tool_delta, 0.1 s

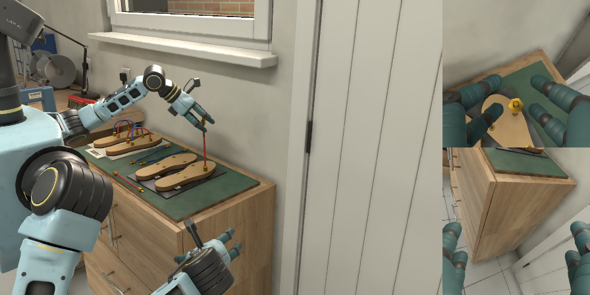R -33 529 693, -4 48 88, 89 -38 24, 112, tips 19 -66 131, 19 66 131, -19 66 131, -19 -66 131. L -55 385 1186, 68 71 19, 26 1 -96, 29, tips 19 22 131, 19 -22 131, -19 -23 131, -19 23 131. Base. Camera 599, 0 37 93, 100 1 0

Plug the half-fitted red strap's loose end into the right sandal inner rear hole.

R500500500r500500500 L501500501500500500493t500495500i500505500m500505500r500495500
